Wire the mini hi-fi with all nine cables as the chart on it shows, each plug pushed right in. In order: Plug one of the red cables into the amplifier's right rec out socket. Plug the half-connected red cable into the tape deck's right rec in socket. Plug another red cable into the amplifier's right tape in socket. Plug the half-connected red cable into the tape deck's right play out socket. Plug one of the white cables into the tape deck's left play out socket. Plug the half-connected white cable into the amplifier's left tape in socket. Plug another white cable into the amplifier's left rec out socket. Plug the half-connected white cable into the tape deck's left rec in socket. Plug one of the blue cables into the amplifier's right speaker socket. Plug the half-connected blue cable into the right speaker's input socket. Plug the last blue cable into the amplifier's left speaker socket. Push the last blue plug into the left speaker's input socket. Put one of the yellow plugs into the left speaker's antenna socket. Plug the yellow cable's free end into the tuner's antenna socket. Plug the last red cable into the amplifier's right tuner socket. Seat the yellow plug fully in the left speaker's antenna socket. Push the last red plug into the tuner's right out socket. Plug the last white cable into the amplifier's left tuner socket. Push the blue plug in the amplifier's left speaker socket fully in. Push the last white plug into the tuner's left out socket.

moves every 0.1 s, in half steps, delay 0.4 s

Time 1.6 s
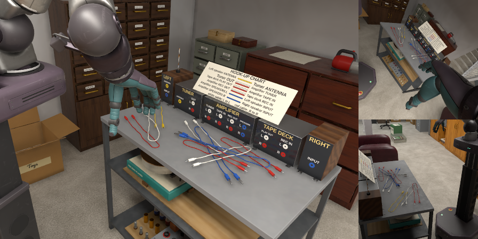C528 R482574395500600500539500592096t515488623i521606624m504606625r487607622l472604602e451476439

R498556501e500556500
R498554501e500556500
R498550501e496554502
R498536501e493546505
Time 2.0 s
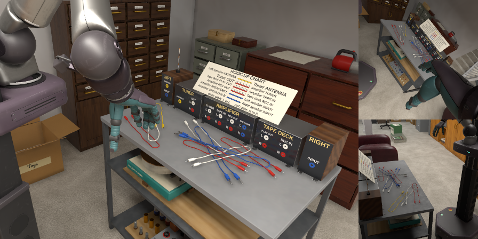C528 R482584395500600500539500592096t515488623i521606624m504606625r487607622l472604602e451486438

hold
hold
hold
hold
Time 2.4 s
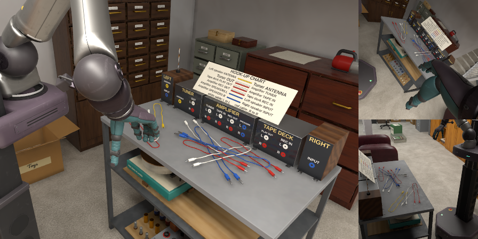C528 R482593395500600500539500592096t515488623i521606624m504606625r487607622l472604602e451495438

hold
Ri499500500m500496500
Ri497500500m500476497r500484501l500495502
Ri496500500m501450480r500456492l502471507
Ri495500500m502446456r502439465l506443491
R499500503m502468458r503455448l507443463
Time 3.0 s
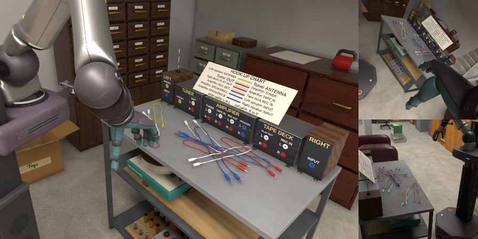C528 R482595395500600500539500592096t515488623i521606624m504606625r487607622l472604602e451498439

Rm501489475l504470455
Rl500494469
Rm500499495l500500491
Rr500500496l501500496
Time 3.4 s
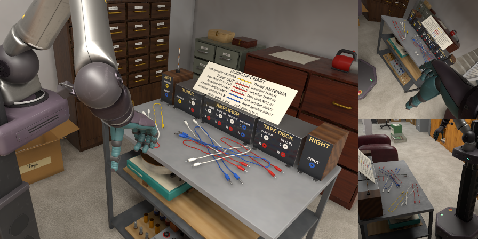C528 R482595395500600500539500592077t515488623i517605624m505554603r488559610l474570608e451498439

hold
B502497496
B506488487
B512476475
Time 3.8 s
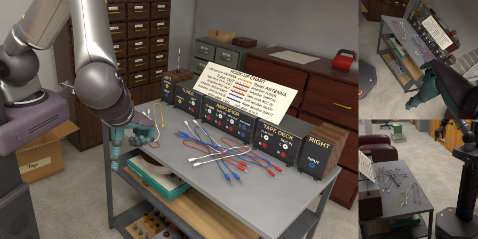C528 R482595395500600500539500592072t515488623i515605624m506543577r490540570l478539562e451498439

B518465463
B522455453
B525448446
B526444441
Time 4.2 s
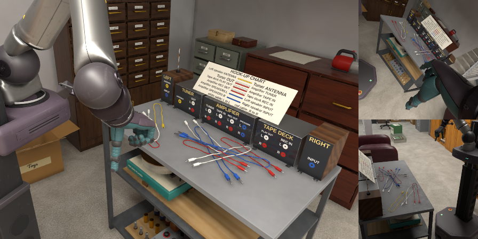C528 R482595394500600500540500592072t515488623i515605624m506544574r490540567l479539560e453498438

B527443439
B526444440
B524448445
B521455452
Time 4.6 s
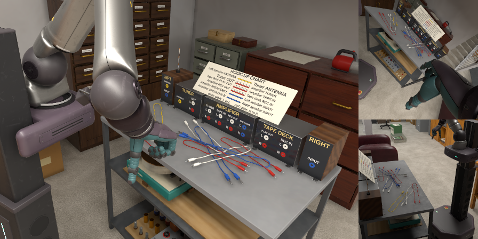C528 R497595383500600500552500585072t515488623i515605624m506544574r490540567l479539560e472498430

B518463461
B513474471
B508486484
hold
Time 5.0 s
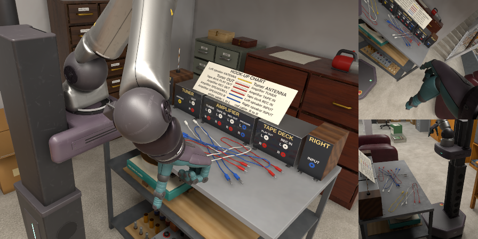C528 R511596367500600500565500576072t515488623i515605624m506544574r490540567l479539560e496498416

hold
hold
hold
hold
